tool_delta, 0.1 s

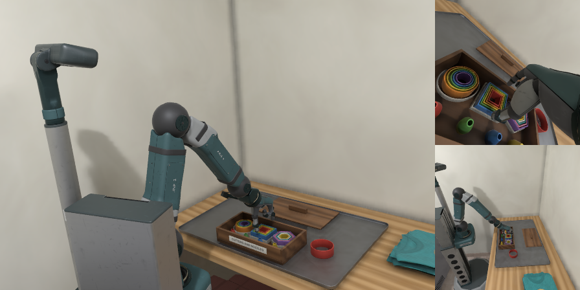R 112 703 1325, 6 99 9, 73 -10 68, 49, tips 15 4 124, 15 90 125, 7 44 67. Camera 780, -2 29 96, 100 8 0

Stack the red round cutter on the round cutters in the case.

R457516487503490498501t500499500i500500500m500500506
